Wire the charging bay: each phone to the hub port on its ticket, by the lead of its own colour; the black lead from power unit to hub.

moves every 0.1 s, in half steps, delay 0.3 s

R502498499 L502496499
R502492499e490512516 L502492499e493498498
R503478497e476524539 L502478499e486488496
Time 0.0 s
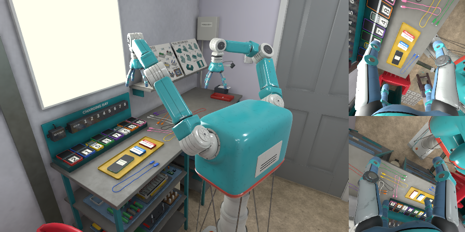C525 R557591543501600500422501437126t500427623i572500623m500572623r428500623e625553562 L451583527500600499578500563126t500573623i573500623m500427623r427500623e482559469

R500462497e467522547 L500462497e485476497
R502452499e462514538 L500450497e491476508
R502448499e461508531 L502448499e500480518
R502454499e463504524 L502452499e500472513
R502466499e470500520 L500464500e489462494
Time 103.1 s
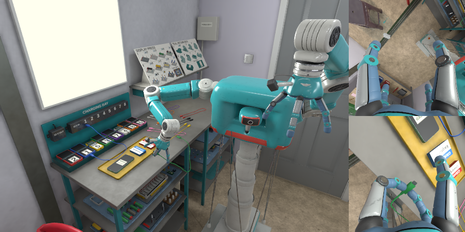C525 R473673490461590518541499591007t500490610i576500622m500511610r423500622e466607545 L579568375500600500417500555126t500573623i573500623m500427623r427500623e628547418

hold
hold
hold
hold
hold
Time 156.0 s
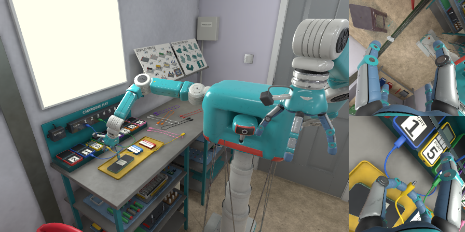C525 R404673502464590524554500584005t500491610i585500616m500509610r415500617e454590545 L566567352500600500416500554126t500573623i573500623m500427623r427500623e615547395

hold
hold
R494506505498502494500
R486514512492504488500
R479522518487506482500
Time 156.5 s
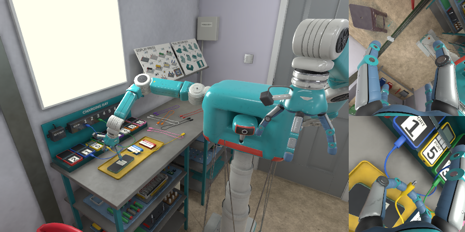C525 R404673502464590524554500584005t500491610i597500607m500509610r403500607e454590545 L566567352500600500416500554126t500573623i573500623m500427623r427500623e615547395

R473526523485506479500
R470524523484506482500
R472518519487504485500
R479510515492502491500
R486504512497502497500
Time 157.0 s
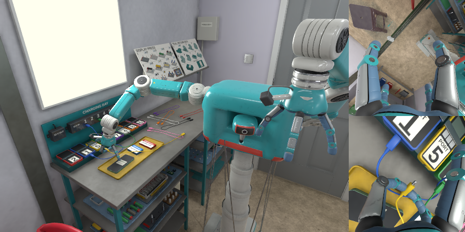C525 R400678505476596517557499582005t500491610i598500607m500509610r402500607e454592544 L566567352500600500416500554126t500573623i573500623m500427623r427500623e615547395

hold
hold
hold
R500498503
hold
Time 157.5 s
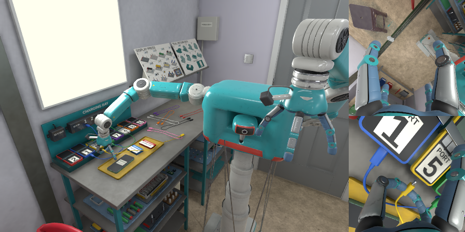C525 R395681508484598512560500580005t500491610i598500607m500509610r402500607e453596543 L566567352500600500416500554126t500573623i573500623m500427623r427500623e615547395

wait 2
R500496503
R497496505
R494496508
R494496508
R494494505500498500500
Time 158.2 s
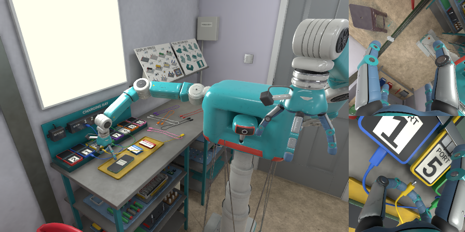C525 R395681508484598512560500580005t500491610i598500607m500509610r402500607e453596543 L566567352500600500416500554126t500573623i573500623m500427623r427500623e615547395

R495492504
R495492504501500502500
R495492507
hold
hold
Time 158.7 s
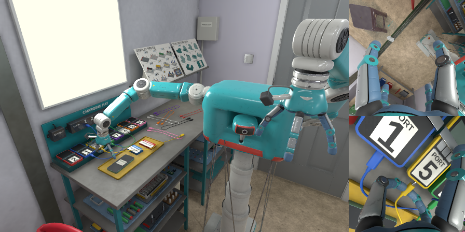C525 R393681510484598512559500581005t500491610i598500607m500509610r402500607e453596543 L566567352500600500416500554126t500573623i573500623m500427623r427500623e615547395

hold
R500498503
R503500500
R504504502499500498500
R503504500
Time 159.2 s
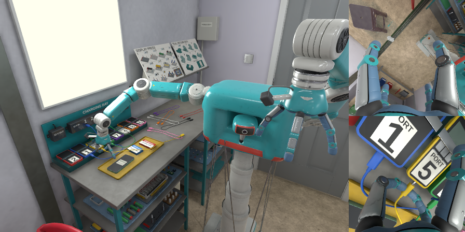C525 R393680510484598512559500581005t500491610i598500607m500509610r402500607e453596543 L567567352500600500416500554126t500573623i573500623m500427623r427500623e615547395

R501500502
R497496503
R494492505501500502500
R495492504
R497494505
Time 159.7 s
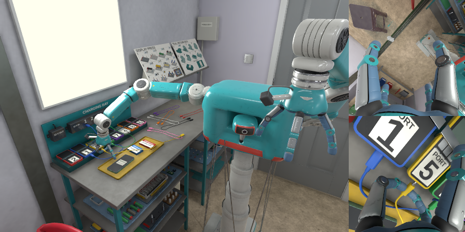C525 R393681510484598512559500581005t500491610i598500607m500509610r402500607e453596543 L566567352500600500416500554126t500573623i573500623m500427623r427500623e615547395

hold
hold
Rt500508495i497500503m500487491r502500502
Rt500517485i496500504m500476476r504500504
Rt500522476i495500505m500470461r506500505
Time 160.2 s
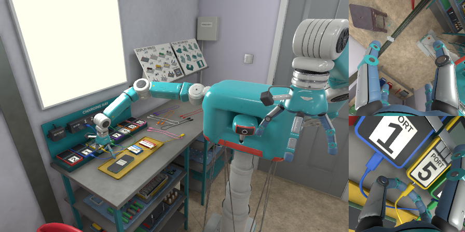C525 R393681510484598512559500581005t500491610i598500607m500509610r402500607e453596542 L567567352500600500416500554126t500573623i573500623m500427623r427500623e615547395

Ri495500504r505500504
Rt500522477i495500504m500469461r505500504
Ri495500504r505500504
R497492505500500503500i495500504r505500504
R494492508i495500504r506500504
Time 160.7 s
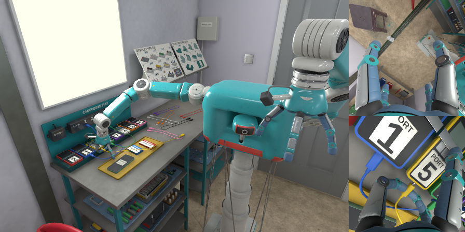C525 R393681510484598512559500581004t500492609i592500612m500509609r408500611e453596542 L566568352500600500416500554126t500573623i573500623m500427623r427500623e615547395

R492492509501502502500i494500504m500469460r506500504
R489492512r506500503
R488494513t500522476r506500503
R487494516500500503500i495500503r506500503
R487494516i494500503
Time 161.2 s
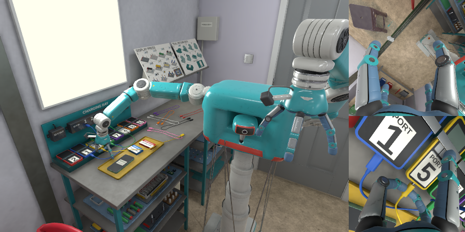C525 R392680510483598513559500581004t500492609i588500616m500509610r416500617e453596542 L567568352500600500416500554126t500573623i573500623m500427623r427500623e615547395

R485494516501500502500
R482494518i494500503
R482496518501502502500
hold
hold
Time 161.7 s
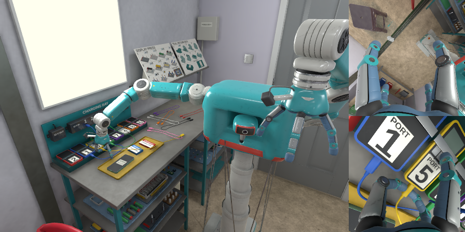C525 R391680511482597513559500581004t500492610i583500618m500509610r418500618e453597542 L567568351500600500416500554126t500573623i573500623m500427623r427500623e615547395

R487496516i496500502m500468459r504500502
R492496512500500500500t500516483i499500501m500474472r500500501
R495496507t500502495i504500498m500491491r494500496
R500496503t500491501i509500495m500507500r491500494
R501494502t500489502i509500494m500510501r489500492
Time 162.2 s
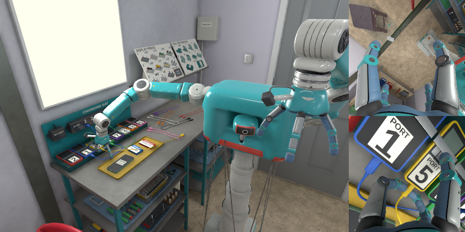C525 R391680511482597514559500581004t500492610i583500618m500509610r417500618e453597542 L567568351500600500416500554126t500573623i573500623m500427623r427500623e615547395

R502490499497500497500t500490502i510500493m500511502
R509480492495500494500t500495501i509500493m500507501r495500496
R518468490492502491500t500499500i505500495m500502500
R534460484486508483500t500501500m500499500
R553458478482518479500i502500498
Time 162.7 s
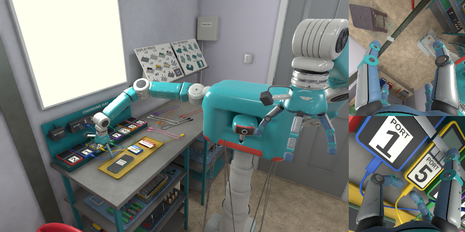C525 R391679510483598513559500581024t500481611i592500612m500519611r405500610e453596542 L566567352500600500416500554126t500573623i573500623m500427623r427500623e615547395

R580464476484534482500
R601474476490552488500
R615480480493566495500
R620482484497572497500
R625482482499576498500
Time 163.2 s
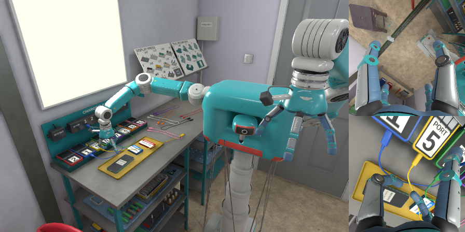C525 R407670504498600502574500567024t500481611i594500610m500519611r404500609e456590548 L566568352500600500416500554126t500573623i573500623m500427623r427500623e615547395

R626482481500578500500
R626482481502576499500
R623484481500574497500
R615490483499572498500
R606496485500568500500
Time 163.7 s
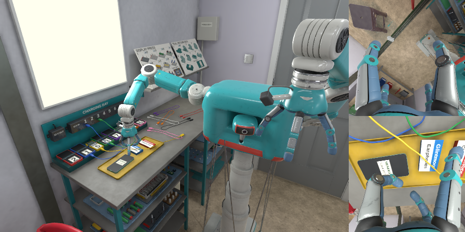C525 R440665499499600500600501504024t500481611i595500610m500519611r404500609e462579559 L566567352500600500416500554126t500573623i573500623m500427623r427500623e614547395

R583502489500552500500
R554506493499534498500
R526504496500518497500
R510502499
hold
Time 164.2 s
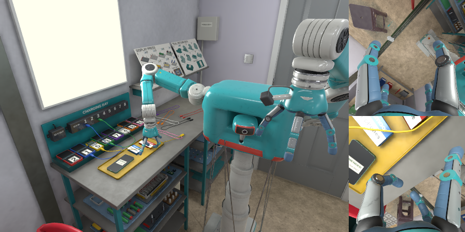C525 R467664495499600500586500450024t500481611i595500610m500519611r404500609e463578560 L567567352500600500416500554126t500573623i573500623m500427623r427500623e614547395

hold
hold
B494500500
B483500500
R502494506498500501500 B471500499
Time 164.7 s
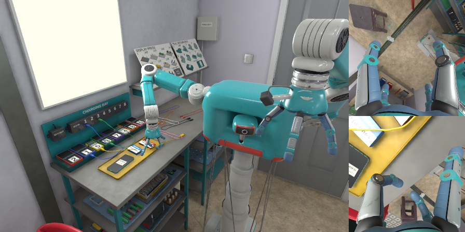C525 R470665495501600500584500445024t500481611i595500610m500519611r404500609e462579559 L566567352500600500416500554126t500573623i573500623m500427623r427500623e615547395

R505494509 B460500499
B451500498
B444500498
B439500497
B437500497
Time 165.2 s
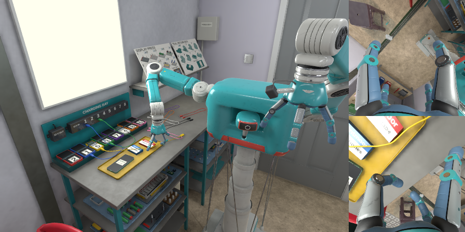C525 R477665507500600500584500445024t500481611i595500610m500519611r404500609e469579569 L575567364500600500416500554126t500573623i573500623m500427623r427500623e621546405

B437500497
B439500497
B445500497
B451500497
B461500497
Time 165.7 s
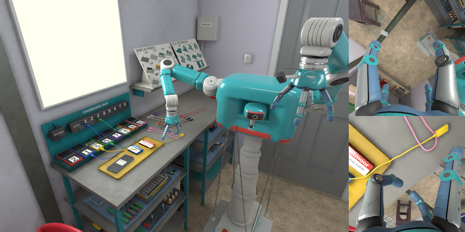C525 R496665536500600500583500445024t500481611i595500610m500519611r404500609e487579598 L592567393500600500416500555126t500573623i573500623m500427623r427500623e639547433

B472500498
B484500498
hold
hold
hold
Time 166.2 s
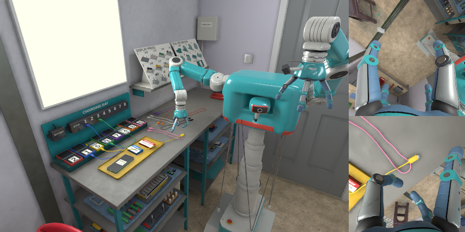C525 R508665555500600499583500444024t500481611i595500610m500519611r404500609e501579618 L604567411500600500416500555126t500573623i573500623m500427623r427500623e651547453

hold
hold
hold
hold
hold
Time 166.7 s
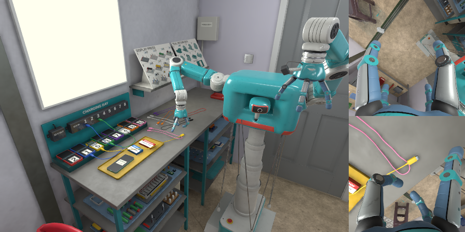C525 R508665556500600500583500444024t500481611i595500610m500519611r404500609e502579620 L603567411500600500417500555126t500573623i573500623m500427623r427500623e652547454

hold
R503512500 B500500500
R504530499
R504544499
R504550499500498500500
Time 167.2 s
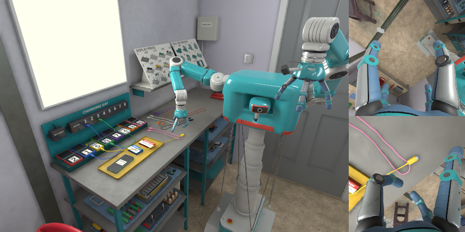C525 R508665556500600500583500444024t500481611i595500610m500519611r404500609e502579620 L603567411500600500417500555126t500573623i573500623m500427623r427500623e652547454

R506546498
R503536497
R502518499
R501504502
hold
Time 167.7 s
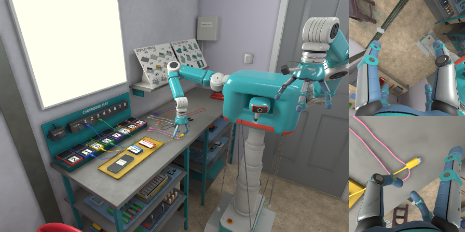C525 R509678555500600500583500445024t500481611i595500610m500519611r404500609e498586616 L603567411500600500417500555126t500573623i573500623m500427623r427500623e652547454

hold
hold
R501508502t500504500i502500498m500496500
R501518502501500502500t500506496i501500499m500491495r501500500
R501526502t500503500m500497500r500500499
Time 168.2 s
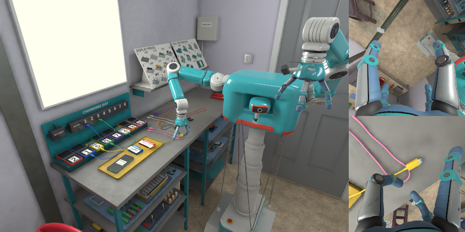C525 R509680555500600500583500445024t500481611i595500610m500519611r404500609e497587615 L603567411500600500417500555126t500573623i573500623m500427623r427500623e652547454

R503528503t500506496i501500499m500491494r501500500
R503524503t500511492i499500501m500483487r503500503
R501518502t500499501i503500497m500502502r499500500
R500514500i503500497m500508506
R501510502r498500498
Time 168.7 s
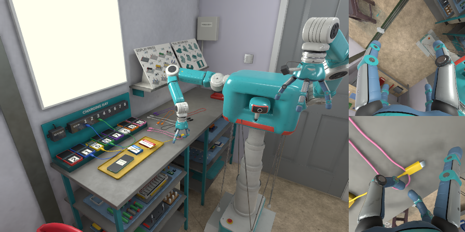C525 R509686555500600501583500445009t500488608i594500611m500510607r405500609e496591613 L603567411500600500417500555126t500573623i573500623m500427623r427500623e652547454

R501504502t500497502i503500497
hold
Rt500498501i502500498
Rt500498502r501500501
Rm500502502
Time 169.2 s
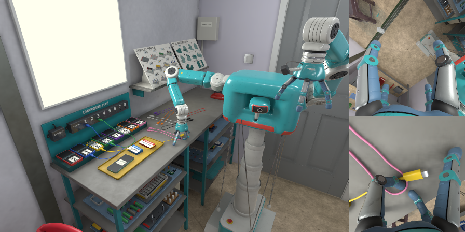C525 R509689555500600500583500445013t500486610i594500611m500513610r405500610e495594612 L603567411500600500417500555126t500573623i573500623m500427623r427500623e652547454

Rt500503501i503500497m500498501r497500497
Rt500504501m500496501r497500497
Rt500505500
Rt500505500m500495500r498500498
R501498502t500505500m500495500
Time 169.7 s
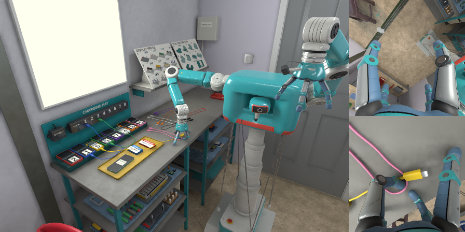C525 R509689555500600500583500445013t500487611i593500611m500513611r406500610e495594612 L603567411500600500417500555126t500573623i573500623m500427623r427500623e652547454

Rt500505500m500495500
Rt500505500m500495500
Rt500505500m500495501
Rt500501500m500497500
Rt500505496i502500498m500493495r498500498
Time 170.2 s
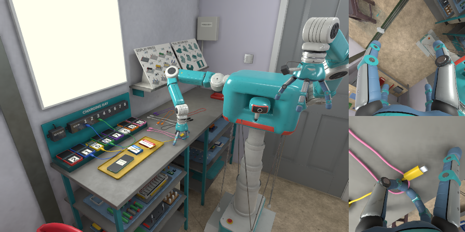C525 R509689555500600500583500445000t500494611i593500611m500507611r406500611e495594612 L603567411500600500417500555126t500573623i573500623m500427623r427500623e652547454

Rt500509493i499500500m500488490r501500501
Rt500511491i497500503m500485487r504500503
R501498502i496500503m500485488r505500504
Ri495500503r506500504
R500500500i495500504
